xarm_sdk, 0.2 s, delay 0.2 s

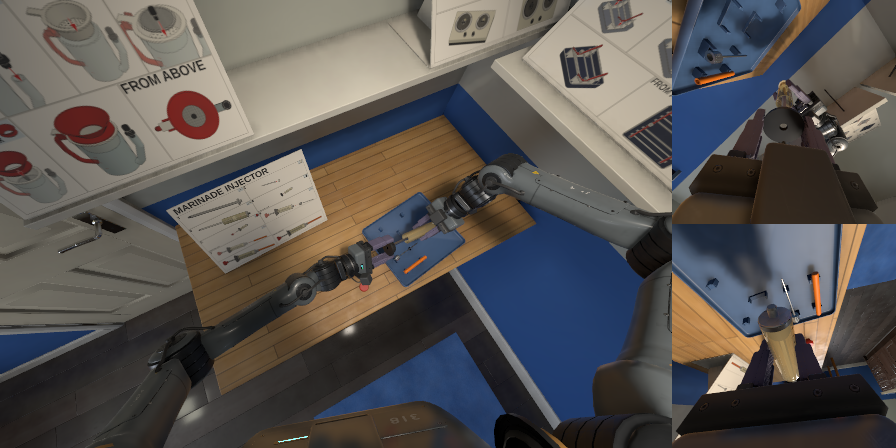R 426 -316 149, -15 47 -87, -96 -30 1, 32. L 385 -193 171, 30 -94 -16, 59 5 80, 53. Base. Head -9 69. Camera 215 -8 873, 36 -5 -93, -15 -99 0
right.set_servo_cartesian([426.1, -316.3, 148.6, 179.6, 29.4, -73.0])
right.set_gripper_position(290)
left.set_servo_cartesian([385.3, -192.7, 170.7, 101.5, 34.9, 24.1])
left.set_gripper_position(476)
base.move(0.0, 0.0, 0.0)
head.move(-8.6, 68.9)

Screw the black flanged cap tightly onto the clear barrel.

right.set_servo_cartesian([426.3, -316.3, 149.1, 179.7, 29.5, -73.0])
right.set_gripper_position(0)
left.set_servo_cartesian([390.9, -208.6, 167.7, 101.6, 34.8, 24.2])
left.set_gripper_position(386)
base.move(0.0, 0.2, 0.0)
head.move(-8.5, 68.8)
